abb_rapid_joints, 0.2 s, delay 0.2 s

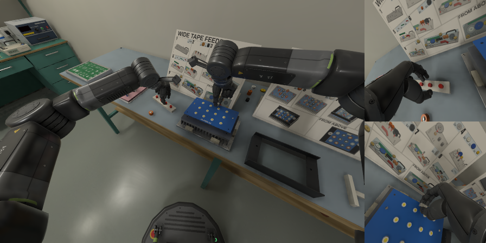R joints 114 25 -101 93 -104 91 -82, 561 -112 93, -14 3 -99, 84 -52 -14, 5, tips 14 37 124, 23 56 125, 6 58 125, -10 43 56, -22 42 51. L joints 89 34 -75 92 54 -74 50, 619 127 50, 0 0 -100, -99 13 0, 31, tips 15 -24 124, 24 -70 125, 6 -69 125, -10 -40 66, -21 -39 59. Torso joints 193. Base. Head 4 42. Camera 151 6 451, 63 5 -77, 7 -100 -1
T_ROB_R: MoveAbsJ [114.3,24.9,-101.3,92.6,-104.4,91.4,-82.5], vmax, fine, tool0;
T_ROB_R: g_MoveTo 4.9;
T_ROB_R: Set_thumb [14.1,36.9,124.2];
T_ROB_R: Set_index [23.4,55.9,125.4];
T_ROB_R: Set_middle [5.8,57.6,125.4];
T_ROB_R: Set_ring [-10.4,42.9,56.2];
T_ROB_R: Set_little [-21.9,41.6,50.7];
T_ROB_L: MoveAbsJ [88.8,34.4,-75.5,91.8,54.4,-74.4,49.8], vmax, fine, tool0;
T_ROB_L: g_MoveTo 31.0;
T_ROB_L: Set_thumb [15.2,-23.7,124.2];
T_ROB_L: Set_index [23.6,-70.2,125.1];
T_ROB_L: Set_middle [5.8,-69.3,125.3];
T_ROB_L: Set_ring [-9.8,-40.2,66.0];
T_ROB_L: Set_little [-21.2,-38.9,59.5];
Set_torso [192.7];
Set_base [0.0,0.0,0.0];
Set_head [4.1,41.9];

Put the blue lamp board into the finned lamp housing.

T_ROB_R: MoveAbsJ [113.3,24.8,-101.8,92.7,-105.2,90.6,-81.9], vmax, fine, tool0;
T_ROB_R: g_MoveTo 0.0;
T_ROB_R: Set_thumb [18.9,60.9,114.2];
T_ROB_R: Set_index [21.3,43.8,120.2];
T_ROB_R: Set_middle [5.3,48.6,121.4];
T_ROB_R: Set_ring [-10.7,43.1,56.1];
T_ROB_R: Set_little [-21.3,40.8,51.4];
T_ROB_L: Set_thumb [15.3,-23.9,124.3];
T_ROB_L: Set_index [23.7,-69.3,125.1];
T_ROB_L: Set_middle [5.8,-69.5,125.4];
T_ROB_L: Set_ring [-10.7,-40.3,66.0];
T_ROB_L: Set_little [-20.5,-39.0,59.6];
Set_base [0.0,-0.3,0.0];
